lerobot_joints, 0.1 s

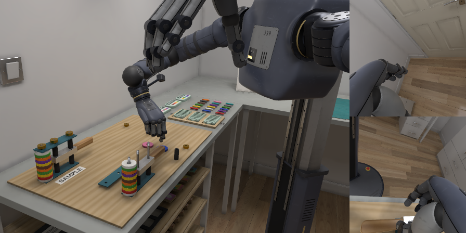R joints 52 47 -71 104 95 -75 -59, 386 -148 998, -11 -12 -99, -35 93 -8, 17, tips 15 24 124, 16 68 125, 6 43 74, -10 40 66, -22 39 59. L joints 70 74 -30 107 79 -98 25, 480 414 1362, 0 0 -100, -100 0 0, 96, tips 15 12 123, 21 -106 124, 4 -106 125, -13 -107 122, -28 -104 102. Torso joints 870. Camera 623 767 1423, -29 -89 -35, -96 29 4
{"right_j1.pos": 51.6, "right_j2.pos": 47.3, "right_j3.pos": -71.1, "right_j4.pos": 104.2, "right_j5.pos": 95.3, "right_j6.pos": -75.2, "right_j7.pos": -59.2, "right_grip.pos": 17, "right_thumb_x.pos": 15.1, "right_thumb_y.pos": 23.8, "right_thumb_z.pos": 124.0, "right_index_x.pos": 15.8, "right_index_y.pos": 67.9, "right_index_z.pos": 125.0, "right_middle_x.pos": 6.2, "right_middle_y.pos": 43.2, "right_middle_z.pos": 73.9, "right_ring_x.pos": -9.7, "right_ring_y.pos": 40.4, "right_ring_z.pos": 65.7, "right_little_x.pos": -21.6, "right_little_y.pos": 38.7, "right_little_z.pos": 59.4, "left_j1.pos": 70.4, "left_j2.pos": 74.3, "left_j3.pos": -30.0, "left_j4.pos": 107.2, "left_j5.pos": 78.7, "left_j6.pos": -97.9, "left_j7.pos": 24.8, "left_grip.pos": 100, "left_thumb_x.pos": 15.1, "left_thumb_y.pos": 12.0, "left_thumb_z.pos": 123.1, "left_index_x.pos": 21.1, "left_index_y.pos": -105.7, "left_index_z.pos": 124.2, "left_middle_x.pos": 4.0, "left_middle_y.pos": -106.2, "left_middle_z.pos": 125.3, "left_ring_x.pos": -12.5, "left_ring_y.pos": -106.9, "left_ring_z.pos": 121.5, "left_little_x.pos": -28.1, "left_little_y.pos": -104.4, "left_little_z.pos": 102.2, "t1.pos": 869.6}

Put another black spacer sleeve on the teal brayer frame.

{"right_j1.pos": 48.9, "right_j2.pos": 51.1, "right_j3.pos": -70.6, "right_j4.pos": 106.0, "right_j5.pos": 96.2, "right_j6.pos": -71.2, "right_j7.pos": -53.5, "right_grip.pos": 7, "right_thumb_x.pos": 15.5, "right_thumb_y.pos": 33.3, "right_thumb_z.pos": 122.1, "right_index_x.pos": 16.1, "right_index_y.pos": 59.5, "right_index_z.pos": 123.1, "right_middle_x.pos": 6.2, "right_middle_y.pos": 43.2, "right_middle_z.pos": 72.0, "right_ring_x.pos": -9.7, "right_ring_y.pos": 40.3, "right_ring_z.pos": 63.9, "right_little_x.pos": -21.0, "right_little_y.pos": 39.2, "right_little_z.pos": 58.4, "left_j1.pos": 70.3, "left_j2.pos": 74.4, "left_j3.pos": -30.0, "left_j4.pos": 107.3, "left_j5.pos": 78.7, "left_j6.pos": -97.8, "left_j7.pos": 24.8, "left_grip.pos": 100, "left_thumb_x.pos": 15.1, "left_thumb_y.pos": 12.0, "left_thumb_z.pos": 123.1, "left_index_x.pos": 21.1, "left_index_y.pos": -105.7, "left_index_z.pos": 124.2, "left_middle_x.pos": 4.0, "left_middle_y.pos": -106.2, "left_middle_z.pos": 125.3, "left_ring_x.pos": -12.5, "left_ring_y.pos": -106.9, "left_ring_z.pos": 121.5, "left_little_x.pos": -28.1, "left_little_y.pos": -104.4, "left_little_z.pos": 102.2, "t1.pos": 870.1}
